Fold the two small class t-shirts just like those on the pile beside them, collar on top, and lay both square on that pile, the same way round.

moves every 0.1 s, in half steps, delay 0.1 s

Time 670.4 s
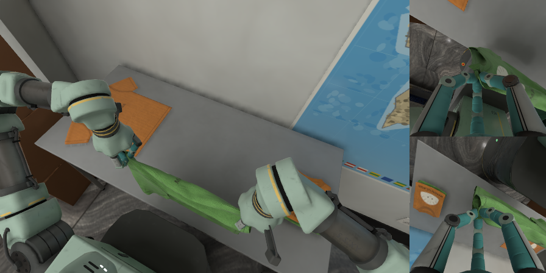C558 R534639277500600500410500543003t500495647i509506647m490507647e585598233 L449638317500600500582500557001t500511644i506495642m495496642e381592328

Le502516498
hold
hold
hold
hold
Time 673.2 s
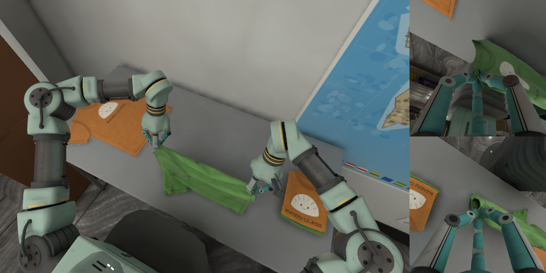C558 R548667306488596473409500542003t500495647i508506647m490507647e582614256 L462667346487595473580526554000t500511644i506495642m495496642e401611342

R525544556496500501500 L526544554
R525546556496500501500 L527546557498500502500
R527546557496500501500 L527544557498500502500
R527544557498500502500 L525546556496500501500
R527544557498500502500 L525544556
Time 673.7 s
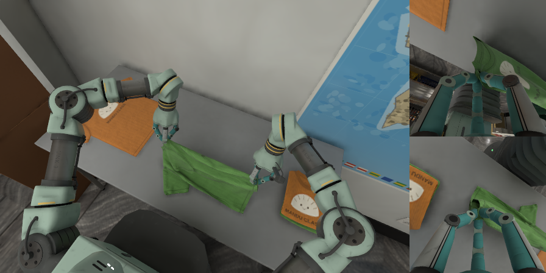C558 R553677317486594469409500543003t500495647i508506647m490507647e577619266 L467677357486594469580529553000t500511644i506495642m496496642e412616345

R525544556498500502500 L525546556498500502500
R526544554496500501500 L527544557498500502500
R526544554 L526546554
R523548549500500500500 L523548547
R520552543504500499500 L520552541502500498500
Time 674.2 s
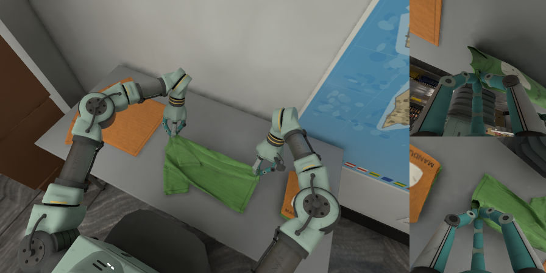C558 R559687330484593466409500542002t500494647i508506647m490507647e568626279 L473687370484593466579532552000t500511644i506495642m496496642e427624346

R517556536505500497500 L517554536504500499500
R518556534507500495500 L517556536507500497500
R517556536 L517556536507500497500
R517556536507500497500 L516556534507500497500
R513554529507500495500 L513554529509500498500
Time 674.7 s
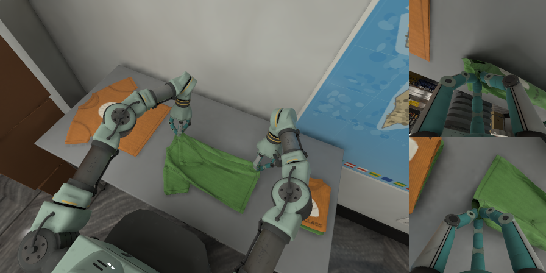C558 R564699339485594469410500543002t500494647i508506647m490507647e560636288 L478699379486594468580530552000t500511644i506495642m496496642e438635345

R510550522509500494500 L510550522511500496500
R509546516511500494500 L509546518511500494500
R505542513511500494500 L507540514511500494500
R503528507 L502530509
R500514500 L500514502
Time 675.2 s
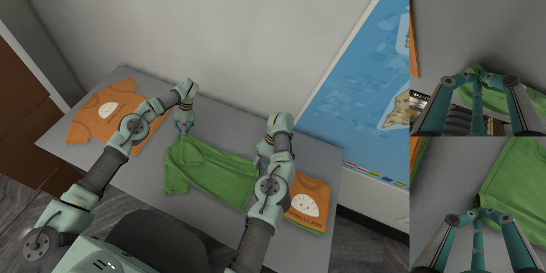C558 R567710346488596475410500543002t500495647i508506647m490507647e553646293 L481710386488596474580524554000t500511644i506495642m496496642e446645344

hold
hold
hold
hold
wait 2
R497498493504500499500t500522485i476485480m527483479
